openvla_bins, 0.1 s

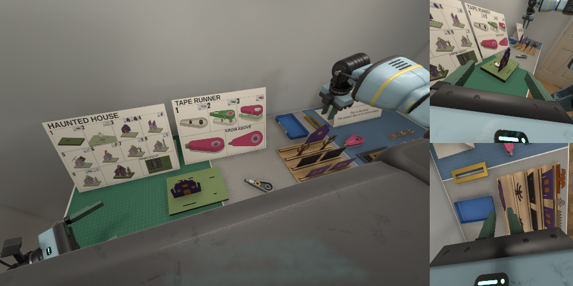R 483 -124 657, 24 57 79, 28 74 -62, 26. L -302 217 422, 72 -43 55, 69 56 -46, 109. Base. Camera 623, 0 -65 -76

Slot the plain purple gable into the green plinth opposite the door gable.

132 133 135 128 128 128 60 128 128 128 128 128 128 254 128 128 128
